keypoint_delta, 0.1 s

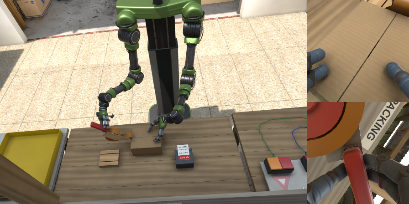R -477 1236 831, 25 5 -97, 62 -77 12, 16, tips 0 -19 144, 12 13 145, -12 16 146. L -164 1360 834, -64 64 -44, -51 8 86, 79, tips 0 47 146, 12 -51 147, -12 -47 146. Base. Camera 2273, -9 76 64, 99 12 0

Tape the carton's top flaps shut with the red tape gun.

R525463499507499502494528499t500524489i500484493m500478490 L500506501497502507504501494t500505500i500500500m500496500 B500500500
